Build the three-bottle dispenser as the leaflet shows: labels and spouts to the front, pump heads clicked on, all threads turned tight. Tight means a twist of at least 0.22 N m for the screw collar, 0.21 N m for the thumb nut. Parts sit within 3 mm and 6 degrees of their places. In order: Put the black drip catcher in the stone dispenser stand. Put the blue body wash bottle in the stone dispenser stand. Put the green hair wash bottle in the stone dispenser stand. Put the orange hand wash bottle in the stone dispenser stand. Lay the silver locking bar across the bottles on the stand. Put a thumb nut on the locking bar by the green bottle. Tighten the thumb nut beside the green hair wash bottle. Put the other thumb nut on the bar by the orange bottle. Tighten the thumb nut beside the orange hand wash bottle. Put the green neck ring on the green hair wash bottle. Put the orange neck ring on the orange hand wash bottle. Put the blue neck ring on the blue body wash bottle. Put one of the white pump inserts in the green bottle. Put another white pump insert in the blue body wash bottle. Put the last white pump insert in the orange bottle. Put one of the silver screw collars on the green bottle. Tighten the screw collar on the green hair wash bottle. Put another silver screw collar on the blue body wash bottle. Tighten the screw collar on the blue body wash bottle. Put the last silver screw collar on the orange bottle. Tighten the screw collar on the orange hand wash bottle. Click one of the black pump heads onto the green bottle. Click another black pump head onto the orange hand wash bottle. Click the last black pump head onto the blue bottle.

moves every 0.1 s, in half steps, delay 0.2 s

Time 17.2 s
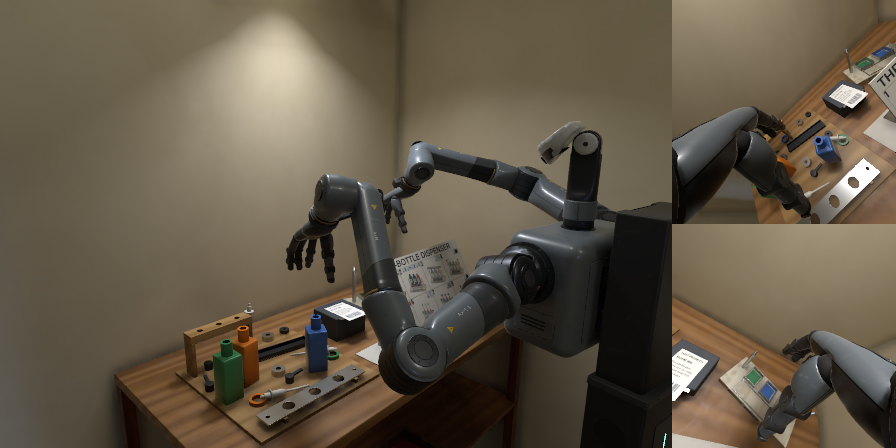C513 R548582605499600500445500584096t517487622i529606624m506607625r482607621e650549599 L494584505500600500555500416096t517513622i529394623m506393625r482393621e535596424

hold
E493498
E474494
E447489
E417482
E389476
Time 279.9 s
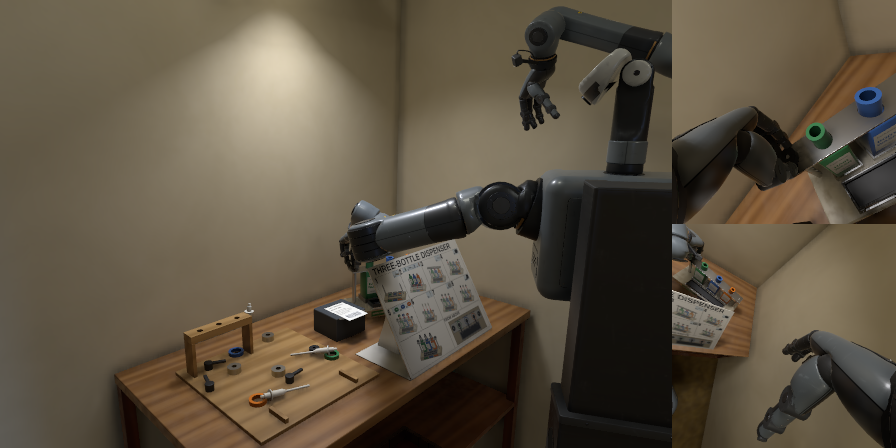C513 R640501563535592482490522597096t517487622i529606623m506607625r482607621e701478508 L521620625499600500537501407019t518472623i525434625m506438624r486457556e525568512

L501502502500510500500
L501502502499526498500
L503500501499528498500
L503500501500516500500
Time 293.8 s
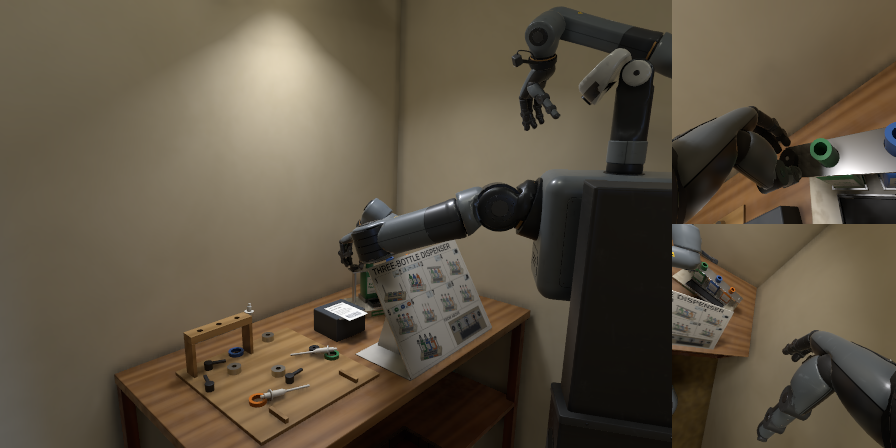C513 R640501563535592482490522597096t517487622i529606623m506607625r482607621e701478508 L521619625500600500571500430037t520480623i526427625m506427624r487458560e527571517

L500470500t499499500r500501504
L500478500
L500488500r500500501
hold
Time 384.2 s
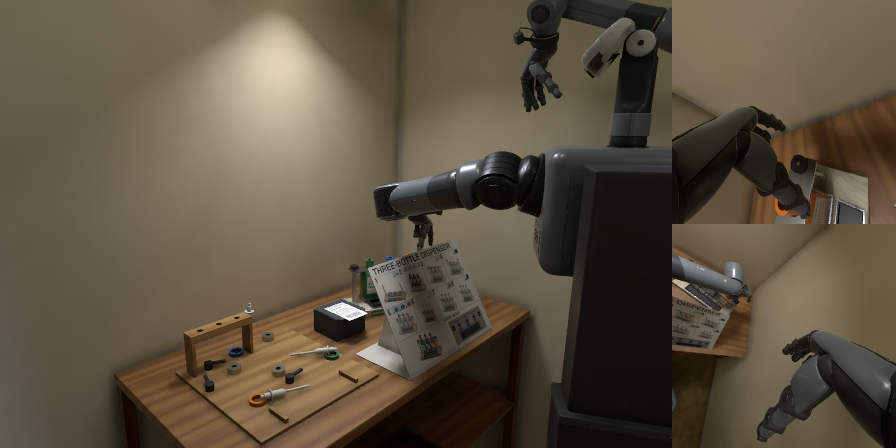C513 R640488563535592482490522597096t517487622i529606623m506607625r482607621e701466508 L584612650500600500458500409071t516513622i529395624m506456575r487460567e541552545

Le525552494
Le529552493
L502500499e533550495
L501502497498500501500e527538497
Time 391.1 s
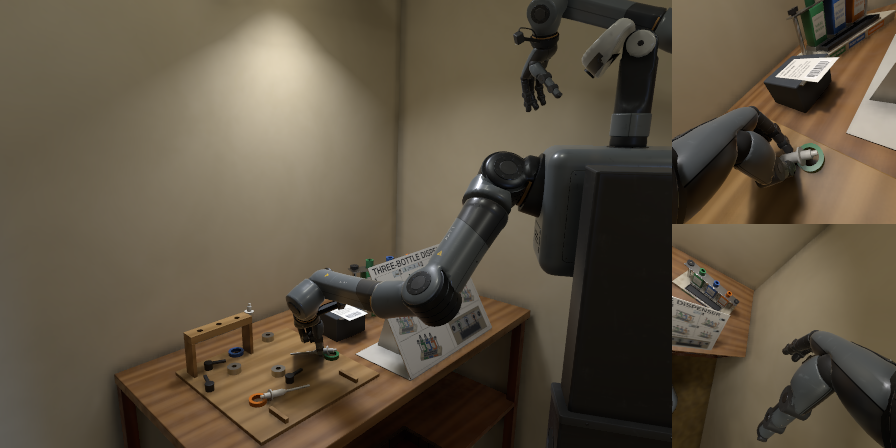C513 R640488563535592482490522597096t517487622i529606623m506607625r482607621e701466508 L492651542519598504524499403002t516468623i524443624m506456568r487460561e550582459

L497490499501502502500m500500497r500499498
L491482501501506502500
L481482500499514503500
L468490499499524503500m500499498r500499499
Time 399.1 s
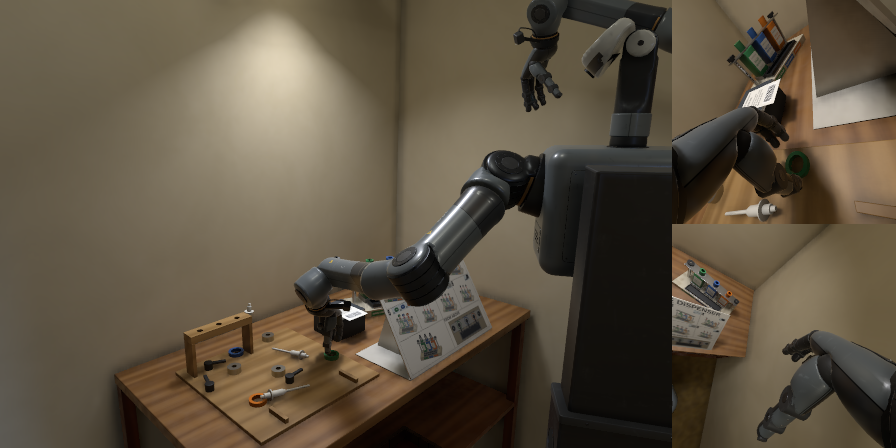C513 R640488563535592482490522597096t517487622i529606623m506607625r482607621e701466508 L501648541500600500473500404055t517489624i527418625m506417625r487460567e542569453

L502520499
L502510499
hold
hold
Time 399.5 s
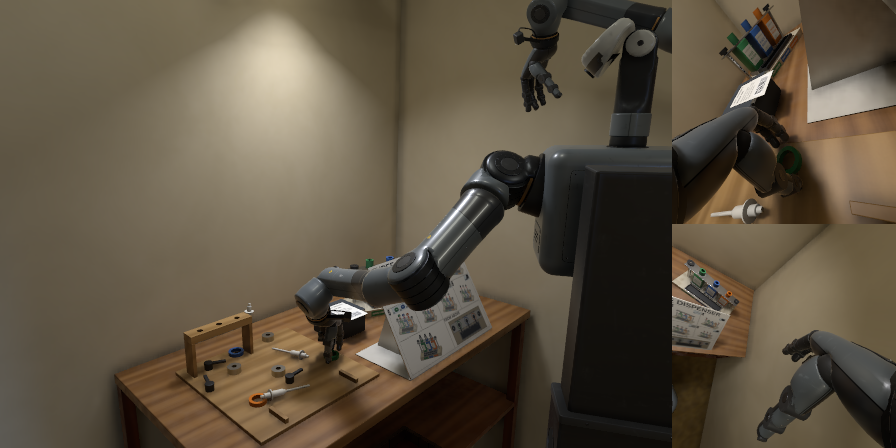C513 R640488563535592482490522597096t517487622i529606623m506607625r482607621e701466508 L501654541500600500473500404054t517489624i527418625m506418624r487460567e543572455

hold
L500500500t500498500i500503500m500502501
L500498500t500492500i499508500m500508500
Lt500498500i500501500m500501500r500500499
Lt500493499i500503499m500503499r500500498
Lt501489498i500505499m500505499r500500497
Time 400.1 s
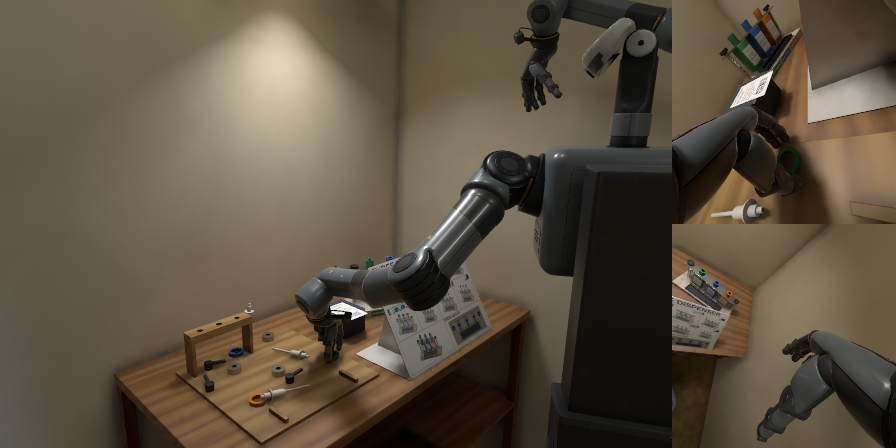C513 R641488563535592482490522597096t517487622i529606623m506607625r482607621e701466508 L501654541500600500473500404049t517486624i526421625m506420625r487460567e543573455

L502498499t501488498i499507499m500507499r500500497
Lt500491499i500505500m500506499r500500497
Lt500492499i500505500m500505499r500500497
Lt500491499m500506499r500500497
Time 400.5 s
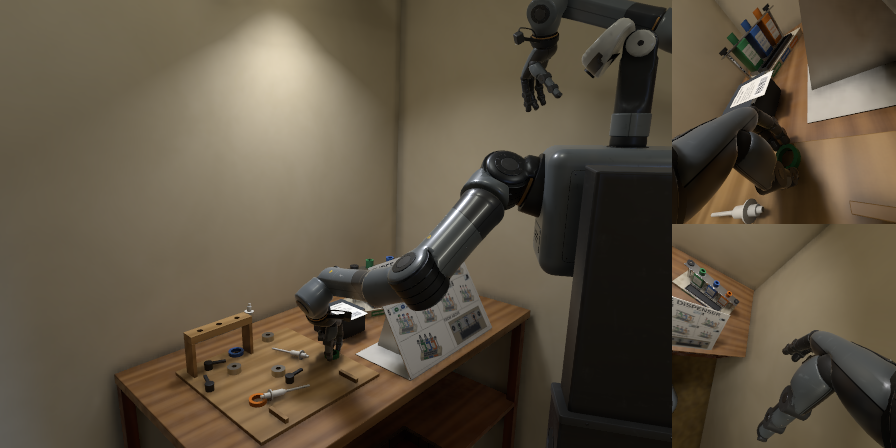C513 R640488563535592482490522597096t517487622i529606623m506607625r482607621e701466508 L501654541500600500473500404036t517478623i526426624m506425624r487460564e543572455

Li500506499r500500497
Lt501490498m500506499r500500497
L500500500m500506499
Lt501489498r500499498
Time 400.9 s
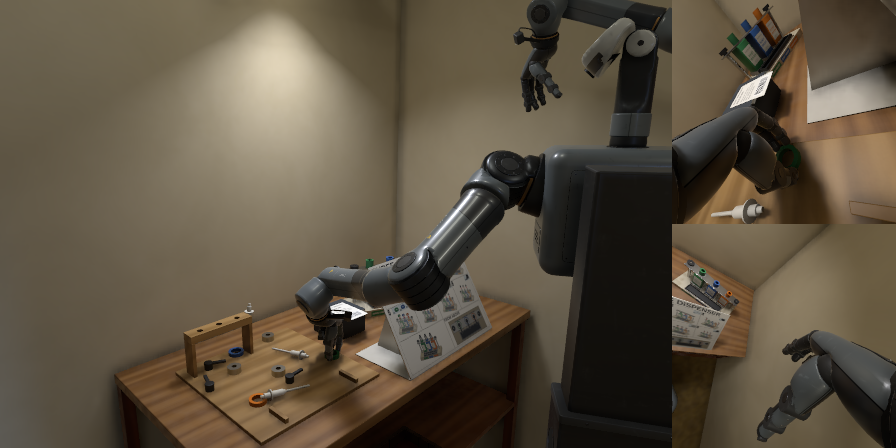C513 R640488563535592482490522597096t517487622i529606623m506607625r482607621e701466508 L501653541500600500473500404035t517478623i526427625m506426624r487460561e543572455

L500498500
L500492500
L500476500r500499499
L500458500
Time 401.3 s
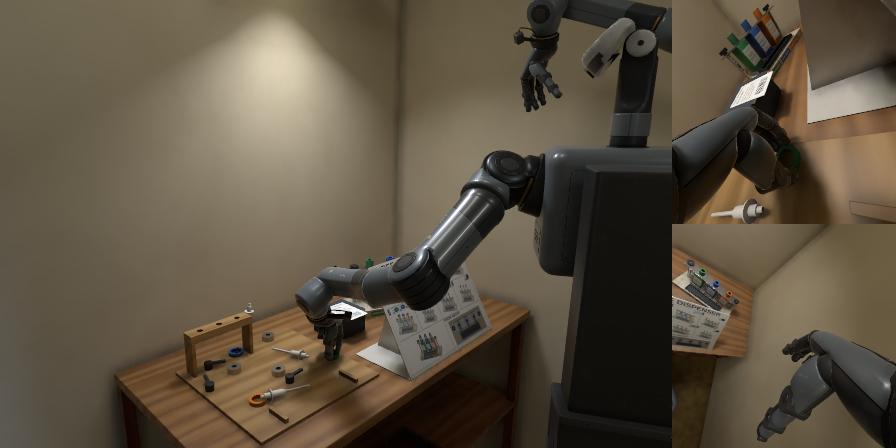C513 R640488563535592482490522597096t517487622i529606623m506607625r482607621e701466508 L501653541500600500473500404034t517478623i526427624m506426624r487459558e543572455

L502436506
L505418518e502490489
L513414535e499498498
L520420554e494508513
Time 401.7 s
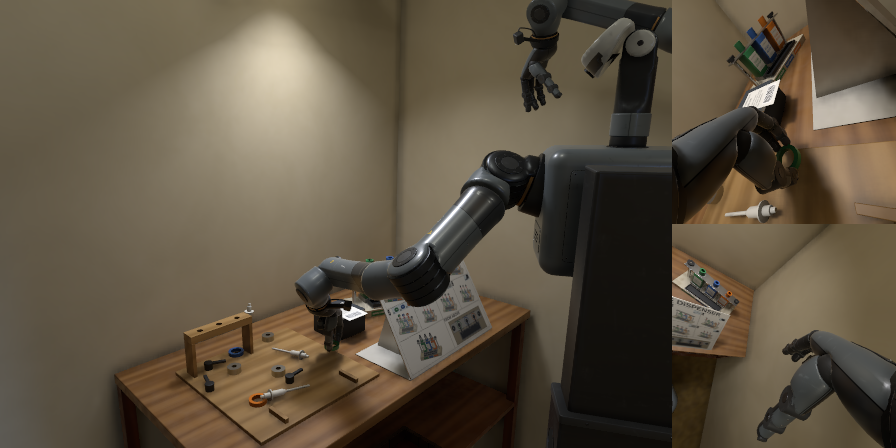C513 R640488563535592482490522597096t517487622i529606623m506607625r482607621e701466508 L502644542500600500473500404034t517478623i526427624m506426624r487458557e542569452

L524430570e491518530
L527442578e483514540
L531452585500498500500
L533460588500496500500
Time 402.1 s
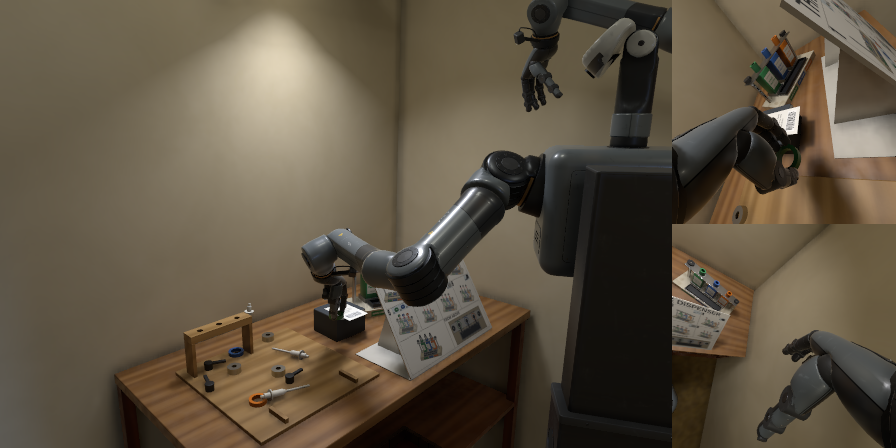C513 R641488563535592482490522597096t517487622i529606623m506607625r482607621e701466508 L506627553500600500473500404034t517478623i526427624m506426624r487458557e541570455

L533464591501492502500
L535470591500484500500
L535474591500480500500
L534478593501480502500
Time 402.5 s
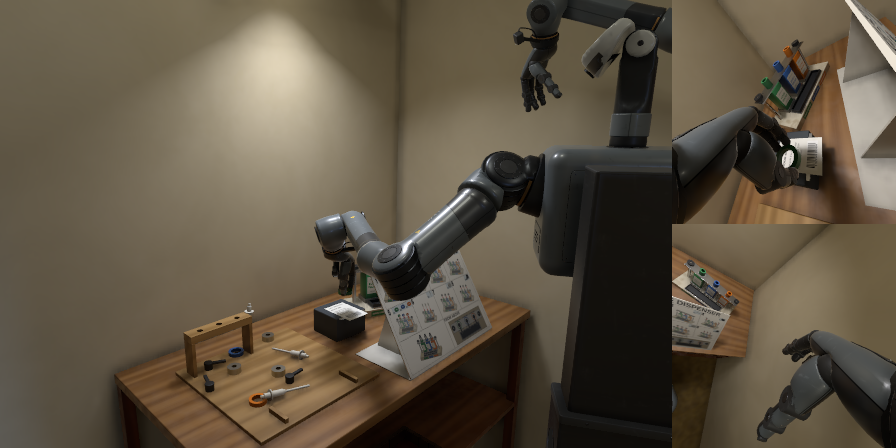C513 R640488563535592482490522597096t517487622i529606623m506607625r482607621e701466508 L513618572500600499476499403034t517478623i526427624m506426624r487458557e535572467

L535478594501480502500
L536478593500480500500
L536480593500480500500
L536480593501480502500
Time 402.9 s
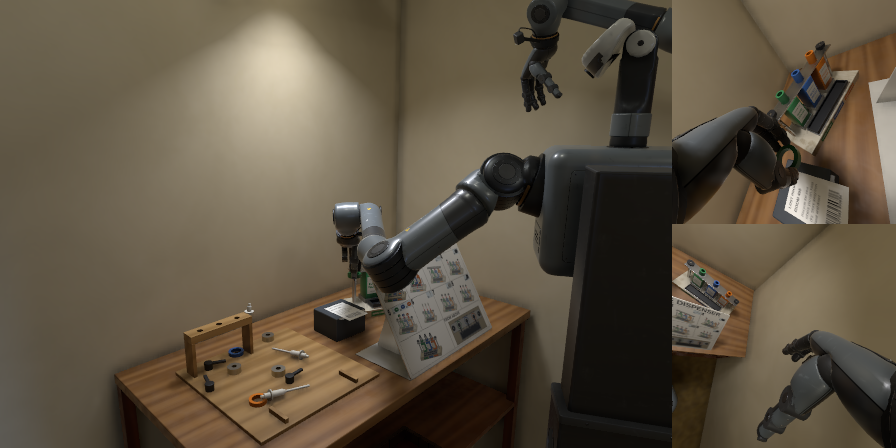C513 R640488563535592482490522597096t517487622i529606623m506607625r482607621e701466508 L521613592500600499491499400034t517478623i526427624m506426624r487458557e532574482

L536482593501480502500
L536486593500480500500
L535492592500480500500
L532502579501482502500
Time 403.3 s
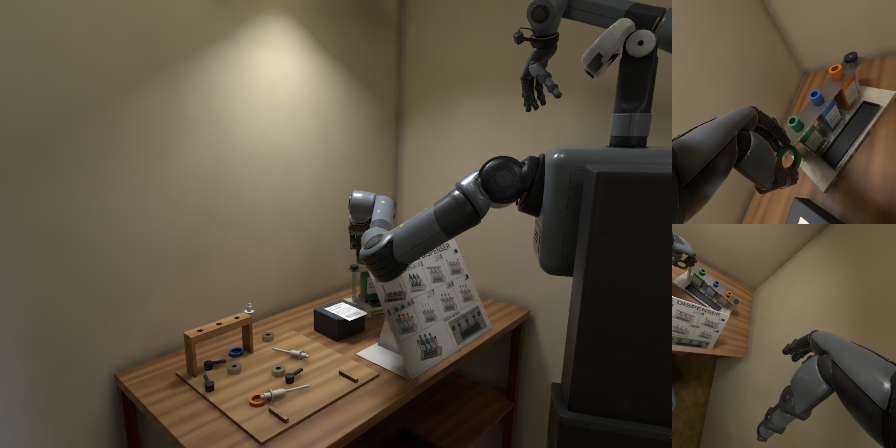C513 R640488563535592482490522597096t517487622i529606623m506607625r482607621e701466508 L528609613501600498506498400034t517478623i526427624m506426624r487458557e532575502

L521518551501488502500
L509532518502494499500
L503524501502498499500
L501508497
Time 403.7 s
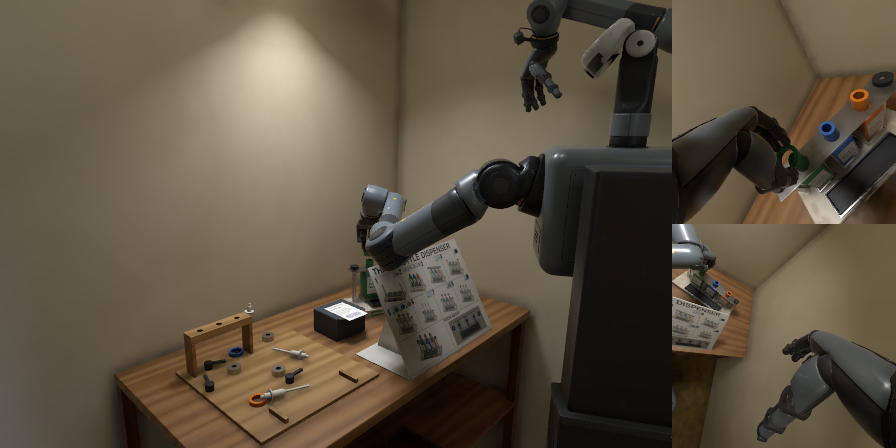C513 R641488563535592482490522597096t517487622i529606623m506607625r482607621e701466508 L535609630501600498519498402034t517478623i526427624m506426624r487458557e537575518

hold
hold
hold
hold
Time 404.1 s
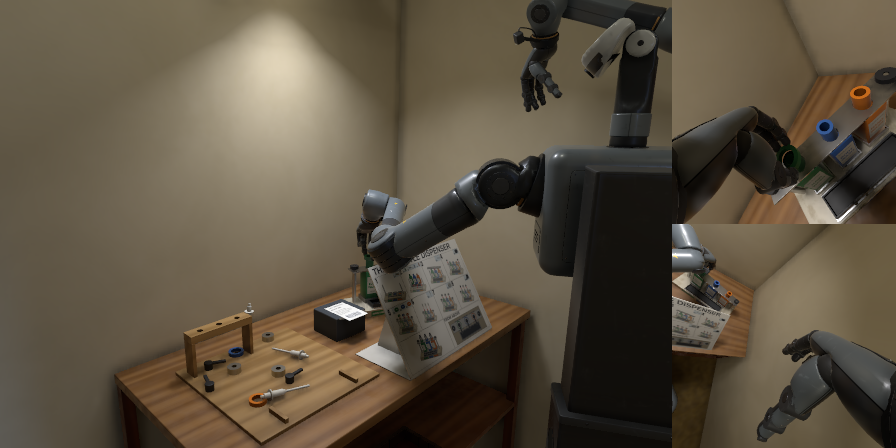C513 R640488563535592482490522597096t517487622i529606623m506607625r482607621e701466508 L535612630501600499520498402034t517478623i526427624m506426624r487458557e538576518

L498502501
L498504504
hold
L499502503
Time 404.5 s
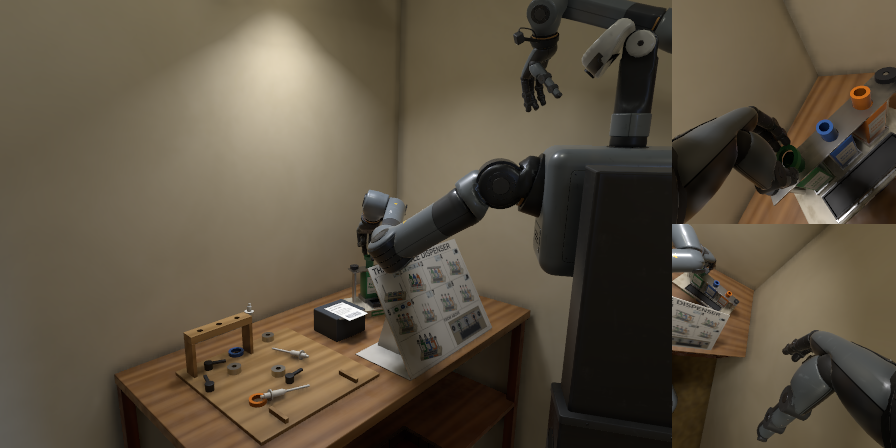C513 R640488563535592482490522597096t517487622i529606623m506607625r482607621e701466508 L535613630501600499520498402034t517478623i526427624m506426624r487458557e538576518

L500506500
L500512500
hold
hold
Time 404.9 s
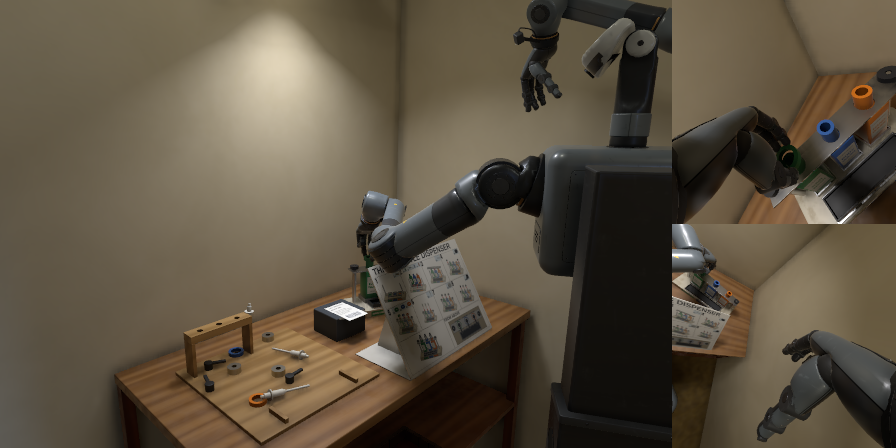C513 R640488563535592482490522597096t517487622i529606623m506607625r482607621e701466508 L535613631501600499520498402034t517478623i526427624m506426624r487458557e538576519

Lt502489498r500499499
hold
hold
L499498498
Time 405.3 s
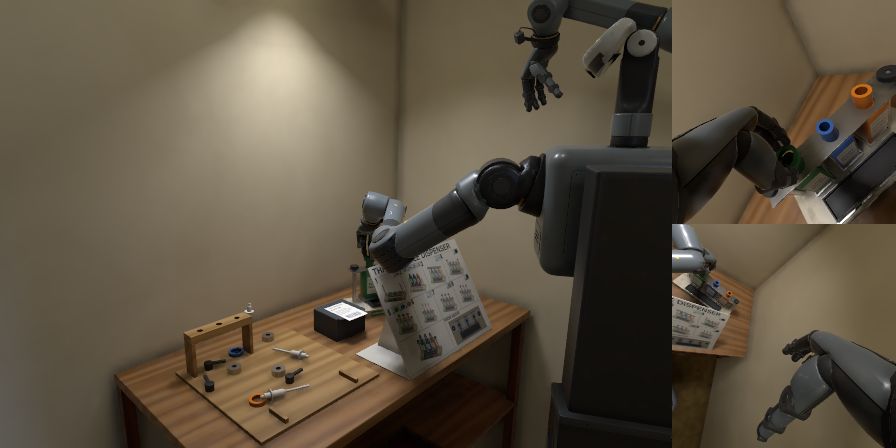C513 R641488563535592482490522597096t517487622i529606623m506607625r482607621e701466508 L535614631501600499520499402034t517478623i526427624m506426624r486458557e538576519

L499490498
L500492500
hold
L502498499
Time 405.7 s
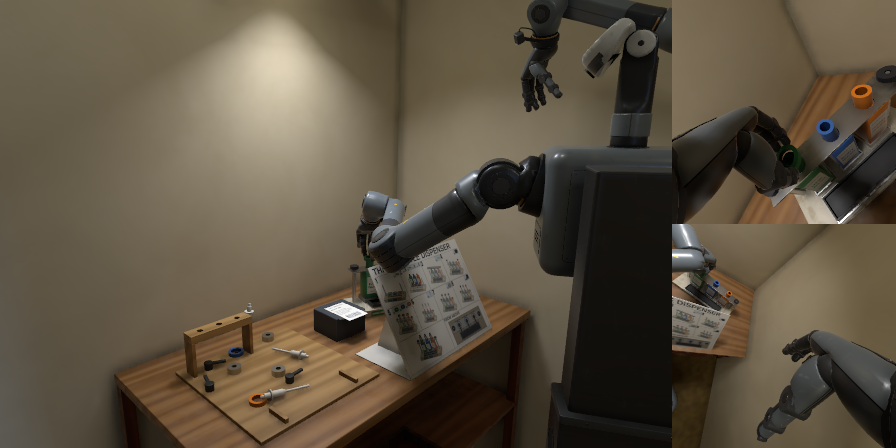C513 R641488563535592482490522597096t517487622i529606623m506607625r482607621e701466508 L534613631501600498520498402034t518478623i526427624m506426624r486457556e538576519

hold
hold
hold
L499504498
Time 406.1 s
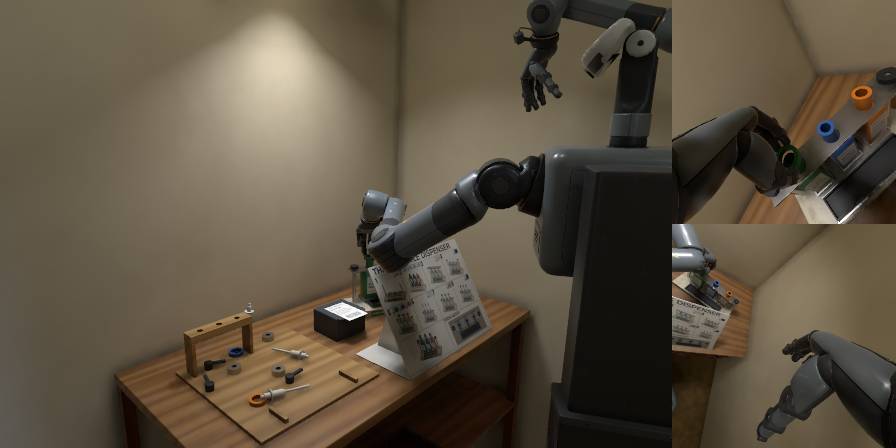C513 R641488563535592482490522597096t517487622i529606623m506607625r482607621e701466508 L535612631501600499520498402034t518478623i526427624m506426624r486457556e538576519

L499508498
L499512498
L500508500
hold
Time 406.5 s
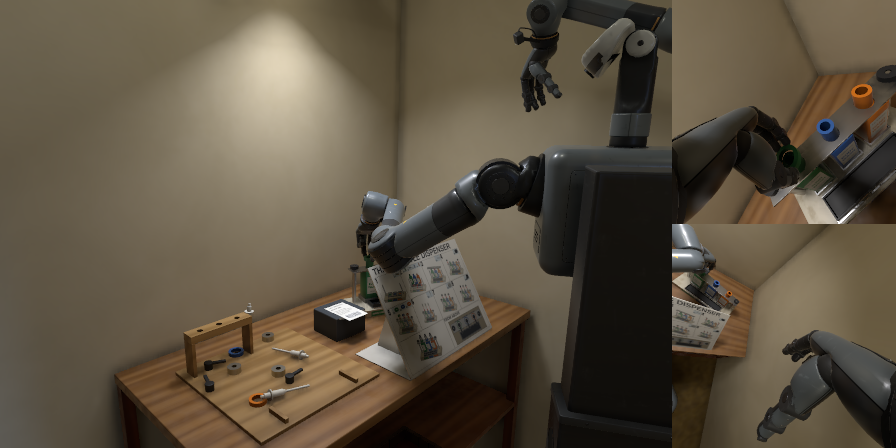C513 R640488563535592482490522597096t517487622i529606623m506607625r482607621e701466508 L534614631501600499520498402034t518478623i526427624m506426624r486457556e538576519

hold
hold
L502518499
L502534499
L500528500
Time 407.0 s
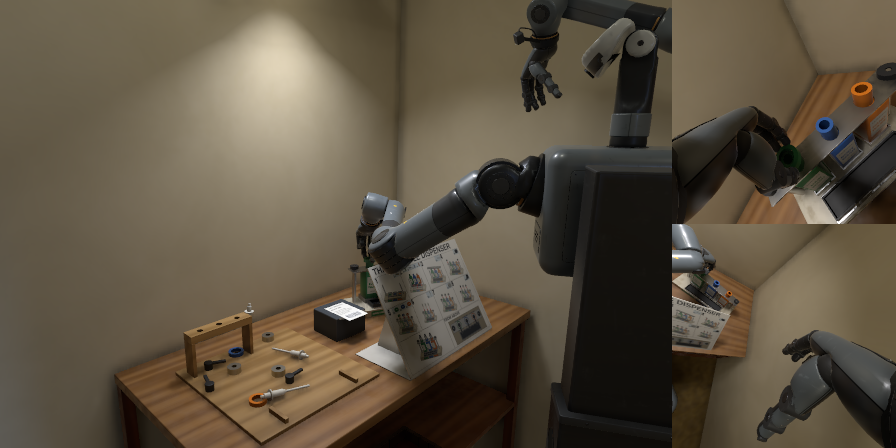C513 R640488563535592482490522597096t517487622i529606623m506607625r482607621e701466508 L534615631501600498520498402034t518478623i526427624m506427624r486457556e538577519

L500514500
L500506500
L502504499
hold
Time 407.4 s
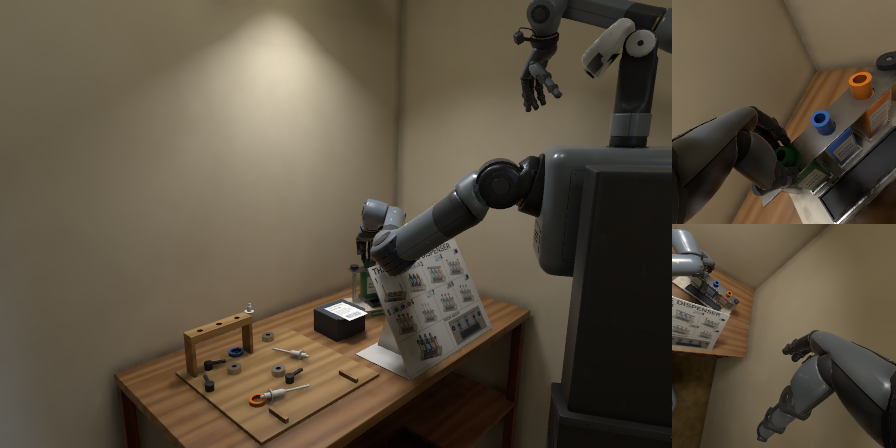C513 R640488563535592482490522597096t517487622i529606623m506607625r482607621e701466508 L534620631501600499520498402034t518478623i526427624m506427624r486457556e539578518

hold
hold
Lt500492499i500503500m500504499
L500500500t500497500i500501500m500501500
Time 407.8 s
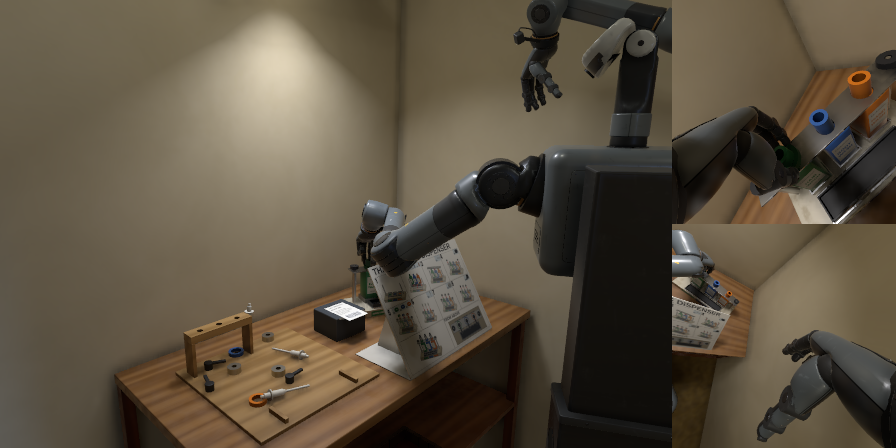C513 R640488563535592482490522597096t517487622i529606623m506607625r482607621e701466508 L534620631501600499520498402034t518478623i526427624m506427624r486457556e540578518

Lt500501500i500499500m500499500
Lt500501500i500499500m500499500
Lt500502500i500498500m500498500
Lt500502500i500498500m500498500
Lt500507500i501494500m500495500r500501502
Lr500501505
Lr500501505
